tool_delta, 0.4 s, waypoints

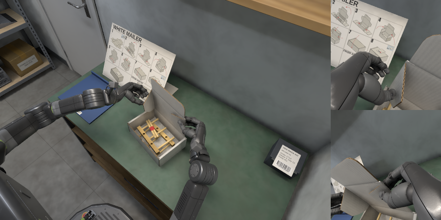R 66 669 438, -65 27 71, 72 -10 69, 0, tips 16 39 124, 21 54 125, 6 54 123, -12 54 121, -27 51 109. L -90 692 573, 79 61 -6, -9 1 -100, 37, tips 15 -20 125, 21 -72 125, 4 -72 126, -12 -72 122, -28 -75 109. Base. Camera 862, 0 81 59, 100 0 0

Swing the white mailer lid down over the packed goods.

R494467505498496463500t500530485i499482491m499488493r500496498l500499500 L476516501495501508501t502500500i500500500r500500500l500500500 B500500500
